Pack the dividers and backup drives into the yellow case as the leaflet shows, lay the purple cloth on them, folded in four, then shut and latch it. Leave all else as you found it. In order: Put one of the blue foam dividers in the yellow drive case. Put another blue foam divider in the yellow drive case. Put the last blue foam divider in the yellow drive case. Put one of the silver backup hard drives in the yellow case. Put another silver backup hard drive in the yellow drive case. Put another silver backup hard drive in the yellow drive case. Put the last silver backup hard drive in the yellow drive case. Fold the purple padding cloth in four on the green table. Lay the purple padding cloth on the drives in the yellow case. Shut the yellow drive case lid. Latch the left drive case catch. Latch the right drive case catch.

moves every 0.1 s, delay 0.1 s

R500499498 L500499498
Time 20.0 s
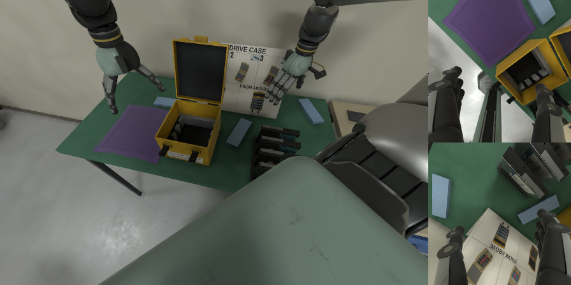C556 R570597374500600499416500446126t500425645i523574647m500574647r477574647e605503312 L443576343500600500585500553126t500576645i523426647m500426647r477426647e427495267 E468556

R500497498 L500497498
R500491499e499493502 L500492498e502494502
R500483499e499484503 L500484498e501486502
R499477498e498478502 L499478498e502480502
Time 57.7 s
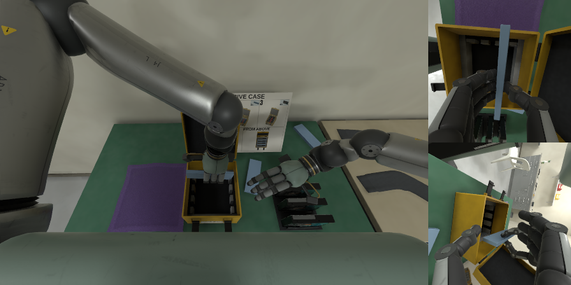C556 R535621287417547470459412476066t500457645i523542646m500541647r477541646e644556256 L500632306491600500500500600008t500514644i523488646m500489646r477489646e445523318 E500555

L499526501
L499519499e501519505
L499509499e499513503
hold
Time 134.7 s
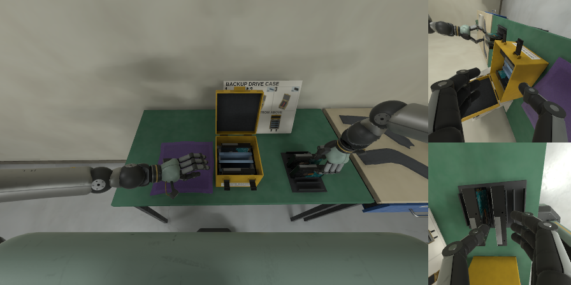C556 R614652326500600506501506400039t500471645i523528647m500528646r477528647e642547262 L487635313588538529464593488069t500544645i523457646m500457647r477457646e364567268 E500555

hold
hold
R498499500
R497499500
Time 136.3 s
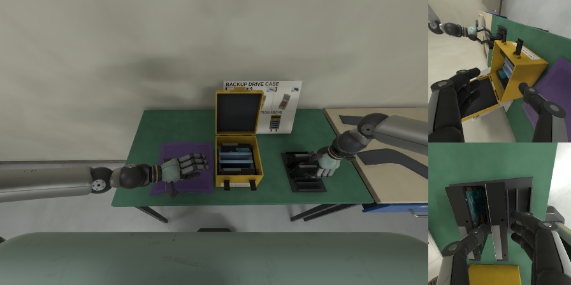C556 R613663326500600507501507400039t500471645i523528647m500528646r477528647e641552265 L487636313588538529464593488069t500544645i523457646m500457647r477457646e364567268 E500555

Rt500504500i500496500m500497501r500496500
Rt500507500i500492500m500494501r500492500
Rt500510500i500489500m500490500r500489500
Rt500512500i500488500m500489500r500488500
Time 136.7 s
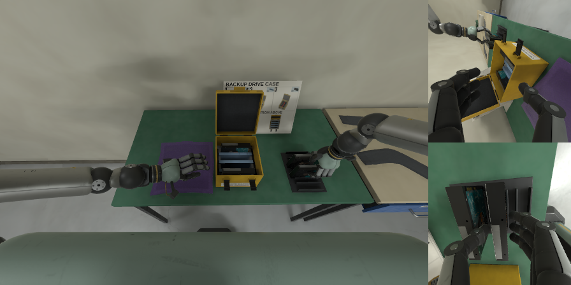C556 R613663326500600507501507400029t500476645i523522647m500523647r477522647e641552265 L487636313588538529464593488069t500544645i523457646m500457647r477457646e364567268 E500555

Rt500505500i500494500m500494500r500494500
Rt500502499i500498499m500499499r500498499
Rt500512495i500493497m500494497r500493497
Rt500523490i500488495m500489496r500488495
Rt500529485i500484493m500485494r500484493
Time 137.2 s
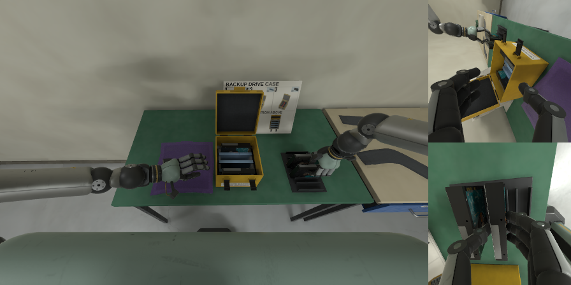C556 R613663326500600507501507400022t500479645i523518647m500519647r477518647e641552265 L487636313588538529464593488069t500544645i523457646m500457647r477457646e364567268 E500555

Ri500484494r500484494
R499494499t500528486
R499486499
R498475499m500485495
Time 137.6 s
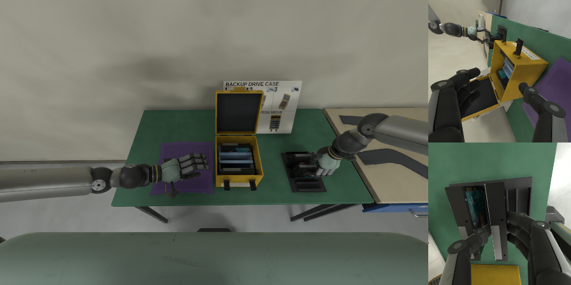C556 R613662326500600507501507400020t500480645i523518647m500518646r477518647e641551264 L487636313588538529464593488069t500544645i523457646m500457647r477457646e363567268 E500555

R496467499
R493458499
R488452498
R483449499
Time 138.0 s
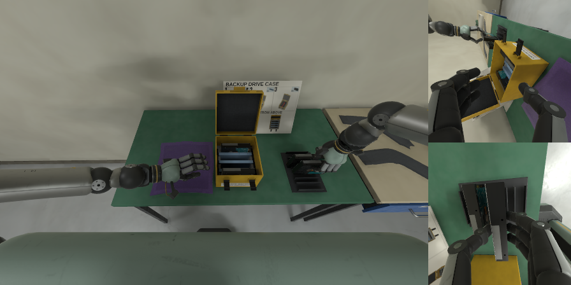C556 R611647326500600507501507400020t500480645i523518647m500518647r477518647e643548260 L487636313588538529464593488069t500544645i523457646m500457647r477457646e363567268 E500555

R479448500
R471455502501501500500
R459466504503501500500e491482521
R451480506503500500500e486477530
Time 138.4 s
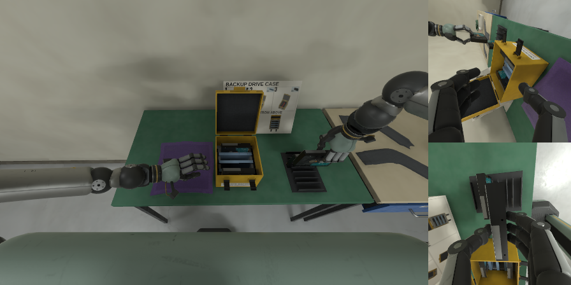C556 R601628327500600509500509400020t500480644i523518647m500518647r477518647e641543264 L487636313588538529464593488069t500544645i523457646m500457647r477457646e363567268 E500555

R447490508503500500500e482477536
R446496508504500500500e478479538
R446497508504500500500e474481540
R445497507504500500500e471484541
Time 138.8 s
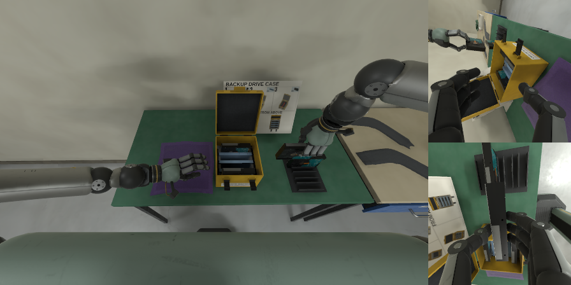C556 R579625330500599514500514401020t500481644i523518647m500518647r477518647e632533280 L487636313588538529464593488069t500544645i523457646m500457647r477457646e364567268 E500555

R444497507505500501500e467490541
R445498507505500501500e464490539
R447497508504500500500
R447497507504500500500
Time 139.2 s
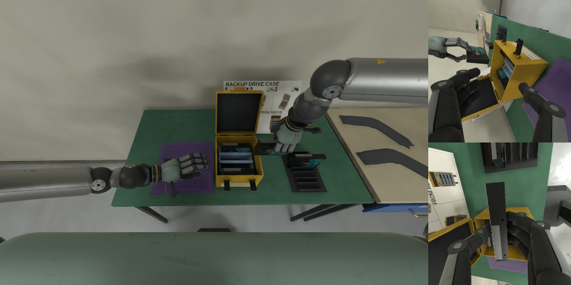C556 R555624334500598520500520402020t500481644i523518647m500518647r477518647e616528298 L487636313588538529464593488069t500544645i523457646m500457647r477457646e364567268 E500555

R447497506504499501500
R451500506504499501500
R459505505504500500500
R472513503e471505517
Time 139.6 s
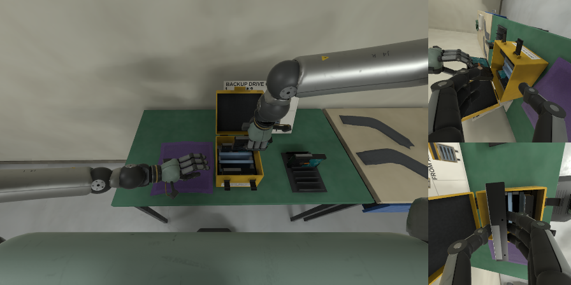C556 R533625337500597524500524403020t500481644i523518647m500518647r477518647e597528310 L488636313588537529465593488069t500544645i523457646m500457647r477457646e364567268 E500555

R487522501e483512511
R498529500e495518507
R502532499e497522506
R502528499e496519505
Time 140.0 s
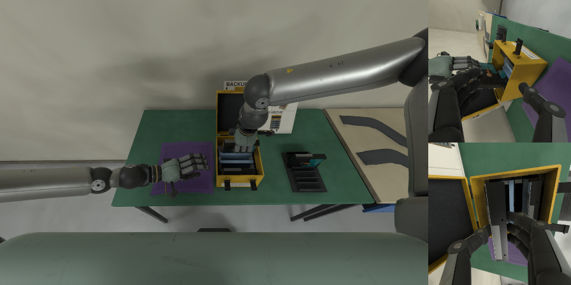C556 R528636338501597526500526403020t500481644i523518647m500518647r477518647e592535315 L488635313588537529465593488069t500544645i523457646m500457647r477457646e364567268 E500555

R501521499e499515503
R501512499e501508501
R501504498
hold
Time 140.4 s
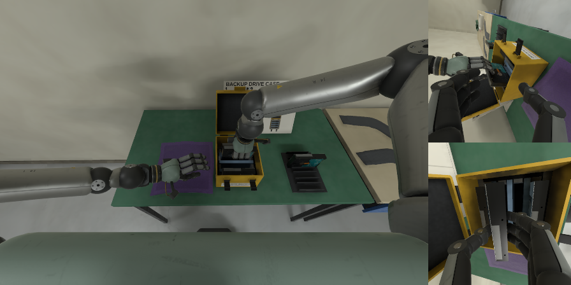C556 R528645338501597526500526403020t500481644i523518647m500518647r477518647e591539315 L488635313588537529465593488069t500544645i523457646m500457647r477457646e364567268 E500555

hold
hold
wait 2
R502498498
hold
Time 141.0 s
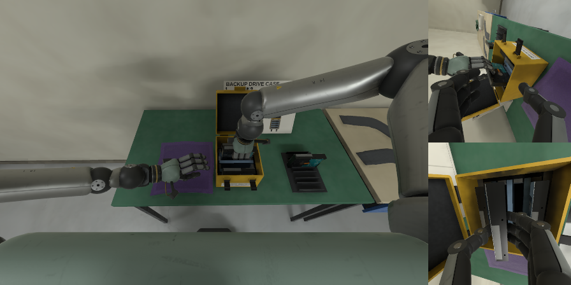C556 R528645338500597526500526403020t500481644i523518647m500518647r477518647e591539315 L488635313588537529465593488069t500544645i523457646m500457647r477457646e364567268 E500555

hold
hold
R498503500501500501500
R496507502502500502500
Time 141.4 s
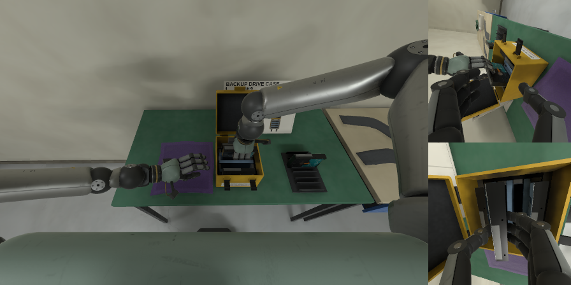C556 R527646338499596526500526404020t500481644i523518647m500518647r477518647e591540315 L488635313588537529465593488069t500544645i523457646m500457647r477457646e364567268 E500555

R497508501
R499506500
R500504497
R501501495
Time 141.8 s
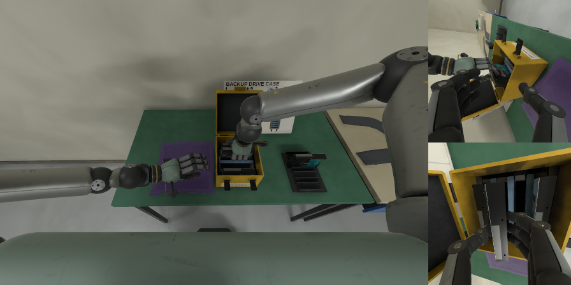C556 R527649339499596527499527404020t500481644i523518647m500518647r477518647e591542316 L488635313588537529465593488069t500544645i523457646m500457647r477457646e364567268 E500555

R501501496
R501502498t500527487i500483493
R501504500498499501500
R501505503496499501500
